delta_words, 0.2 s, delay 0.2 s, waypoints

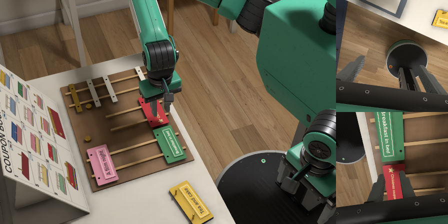R -22 982 879, 0 100 0, -90 0 -43, 30. L 281 826 493, 0 100 0, -55 0 84, 110. Base. Camera 1059, 0 75 66, 100 0 0

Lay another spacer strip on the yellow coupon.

R left 30 away 90 tipaway 0 L right 0 tipaway 0 B500500500
